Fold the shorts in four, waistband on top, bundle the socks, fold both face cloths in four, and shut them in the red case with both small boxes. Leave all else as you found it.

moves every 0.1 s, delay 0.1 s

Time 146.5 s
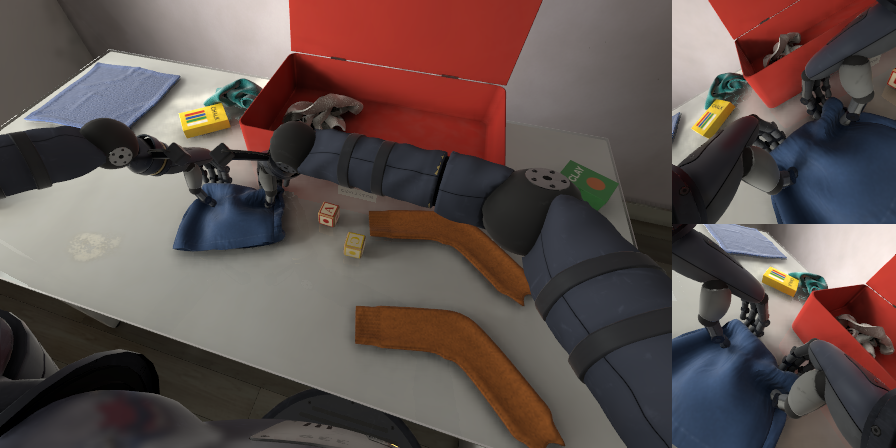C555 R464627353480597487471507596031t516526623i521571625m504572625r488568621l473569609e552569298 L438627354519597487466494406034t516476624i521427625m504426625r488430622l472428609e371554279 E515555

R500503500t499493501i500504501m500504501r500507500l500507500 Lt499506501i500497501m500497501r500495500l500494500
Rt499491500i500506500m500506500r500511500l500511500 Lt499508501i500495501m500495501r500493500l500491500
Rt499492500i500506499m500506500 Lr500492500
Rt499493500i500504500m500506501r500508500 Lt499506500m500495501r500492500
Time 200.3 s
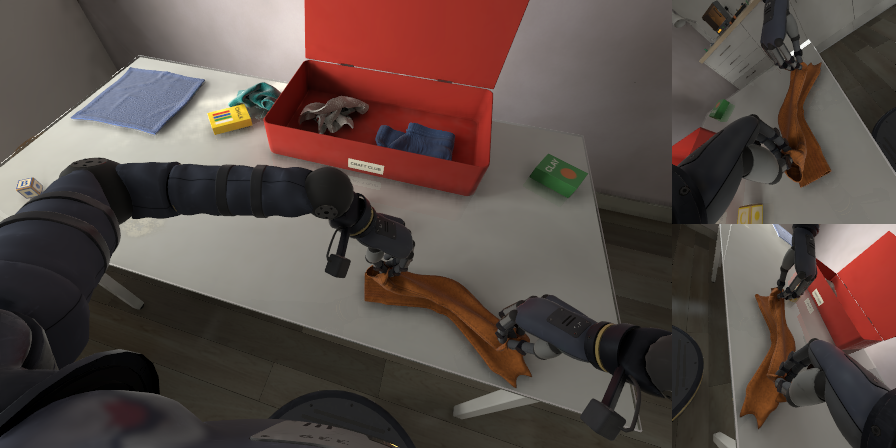C555 R572635281500600500445500584000t517545622i521558626m504554624r488551622l473553610e637556208 L522635313500600500400500505000t516456621i521442625m504446624r487448622l473447609e419584317 E515555

R499512493 L499512493
R499511495 L499510494
R499509495499499500500 L499509495
R499506497 L499507497
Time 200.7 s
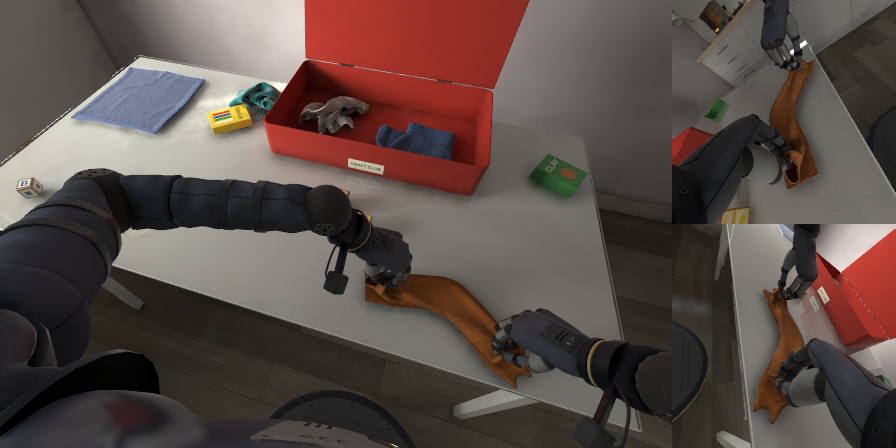C555 R571640277500600500444500583000t517545622i521558626m504554624r488551622l473553610e637557207 L522640310500600500400500505000t516456621i521442625m504446624r487448622l473447609e418587315 E515555

R499504498 L500505498
R500503499
R500501499
hold
